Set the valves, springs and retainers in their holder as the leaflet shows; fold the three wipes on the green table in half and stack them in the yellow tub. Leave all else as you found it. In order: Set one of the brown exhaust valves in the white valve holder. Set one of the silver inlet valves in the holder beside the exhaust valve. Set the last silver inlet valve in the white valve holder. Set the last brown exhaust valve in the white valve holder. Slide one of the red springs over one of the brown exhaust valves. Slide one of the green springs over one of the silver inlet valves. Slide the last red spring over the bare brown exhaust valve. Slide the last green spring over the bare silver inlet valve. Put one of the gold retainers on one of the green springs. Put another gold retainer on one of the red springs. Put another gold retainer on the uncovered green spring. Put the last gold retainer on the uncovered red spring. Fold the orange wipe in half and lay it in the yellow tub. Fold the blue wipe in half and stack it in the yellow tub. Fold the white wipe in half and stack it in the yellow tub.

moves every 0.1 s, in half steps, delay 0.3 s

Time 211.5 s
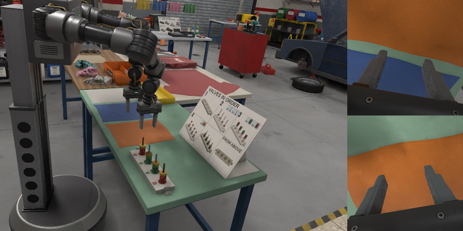C525 R479662552500600500413500451057e471555504 L455662596500600500413500451054e451561648

R502522498 L502522498
R502534498 L502534498
R502540498 L503540495
R502546498 L504546497
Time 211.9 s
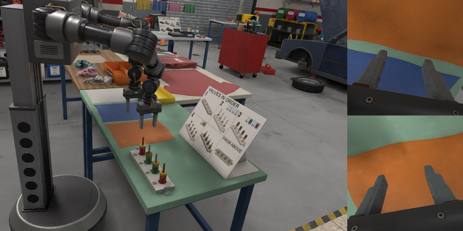C525 R479662552500600500413500451057e471556504 L455662596500600500413500451054e451561648

R504546497 L504546497
R504542497 L502542498
R502538498 L502538498e490542500
R502528498 L502528498
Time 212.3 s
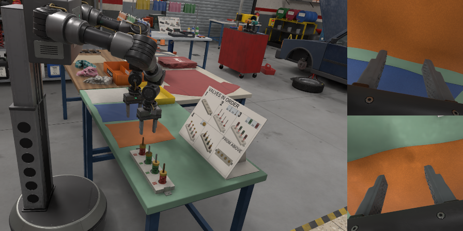C525 R480671552500600500413500451057e471562506 L456671595500600500413500451054e450567646

R500520498 L500520500
L500508498
hold
R500500500
